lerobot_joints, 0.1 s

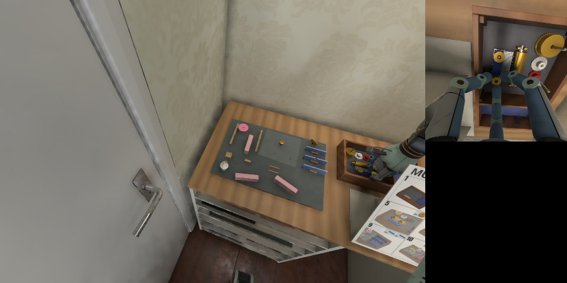R joints 20 44 80 3 49 1, 539 -203 59, 0 0 -100, 92 -40 0, 20, tips 0 -18 147, 16 8 147, -15 10 147. Torso joints 279. Base. Camera 40 236 699, 54 20 -82, 36 -93 0
{"j1.pos": 20.0, "j2.pos": 43.9, "j3.pos": 80.2, "j4.pos": 3.4, "j5.pos": 48.9, "j6.pos": 1.4, "grip.pos": 14, "thumb_x.pos": 0.0, "thumb_y.pos": -17.7, "thumb_z.pos": 146.9, "index_x.pos": 16.3, "index_y.pos": 7.6, "index_z.pos": 146.9, "middle_x.pos": -15.2, "middle_y.pos": 10.1, "middle_z.pos": 146.5, "t1.pos": 278.9, "forward.pos": 0.0, "left.pos": 0.0, "turn_left.pos": 0.0}

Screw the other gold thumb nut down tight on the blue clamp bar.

{"j1.pos": 20.0, "j2.pos": 44.1, "j3.pos": 80.3, "j4.pos": 3.4, "j5.pos": 48.6, "j6.pos": -20.7, "grip.pos": 7, "thumb_x.pos": 0.0, "thumb_y.pos": -11.6, "thumb_z.pos": 146.9, "index_x.pos": 10.3, "index_y.pos": 6.1, "index_z.pos": 146.9, "middle_x.pos": -11.6, "middle_y.pos": 6.9, "middle_z.pos": 146.5, "t1.pos": 278.9, "forward.pos": 0.1, "left.pos": 0.1, "turn_left.pos": 0.0}
